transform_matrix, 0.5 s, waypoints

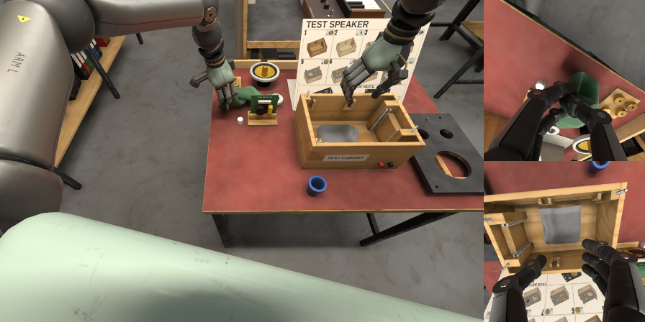R 643 -196 1016, 0 0 -100, -23 97 0, 56, tips 0 -38 145, 23 36 147, 0 36 147, -23 36 147. L 683 205 886, 11 -13 -99, 77 64 0, 0, tips 0 5 144, 23 10 141, 0 -11 148, -23 5 142. Base. Camera 124 16 1403, 51 12 -85, 23 -97 0
right matrix: -0.972 -0.234 0.002 0.643 -0.234 0.972 0.004 -0.196 -0.003 0.003 -1.000 1.016; gripper: 0.056; thumb: 0.000 -0.038 0.145; index: 0.023 0.036 0.147; middle: 0.000 0.036 0.147; ring: -0.023 0.036 0.147
left matrix: -0.627 0.772 0.107 0.683 0.761 0.636 -0.126 0.205 -0.165 0.002 -0.986 0.886; gripper: 0.000; thumb: 0.000 0.005 0.144; index: 0.023 0.010 0.141; middle: 0.000 -0.011 0.148; ring: -0.023 0.005 0.142
base: 0.000 0.000 0.000

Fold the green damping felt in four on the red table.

right matrix: -0.972 -0.234 -0.004 0.643 -0.234 0.972 0.002 -0.196 0.004 0.003 -1.000 1.016; middle: 0.000 0.037 0.146
left matrix: -0.578 0.800 0.159 0.691 0.798 0.596 -0.096 0.207 -0.172 0.071 -0.983 0.925; thumb: 0.000 -0.013 0.133; index: 0.023 0.011 0.141; middle: 0.000 0.006 0.142
base: 0.000 0.000 -0.001
